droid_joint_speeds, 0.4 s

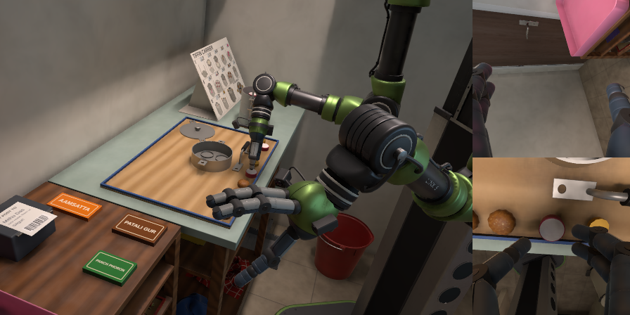R joints 37 -12 104 39 -102 78, 346 -335 65, 0 0 -100, -35 -94 0, 46, tips 0 -32 145, 12 31 146, -12 31 146. L joints 11 -6 129 0 -92 0, 565 317 324, 92 18 -34, -33 -6 -94, 126, tips 0 75 145, 12 -74 147, -12 -74 147. Torso joints 749. Base. Camera 672 670 663, -22 -84 -49, -97 19 12

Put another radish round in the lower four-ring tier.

[0.01, 0.03, -0.25, -0.02, 0.17, -0.15, 0.63, 0.000, 0.000, 0.000, 0.000, 0.000, 0.000, 0.000, 0.000, 0.000, 0.00, 0.00, 0.00, 0.00, 0.00, 0.00, 0.00, 0.000, 0.000, 0.000, 0.000, 0.000, 0.000, 0.000, 0.000, 0.000, 0.000, 0.000, 0.000, 0.000]
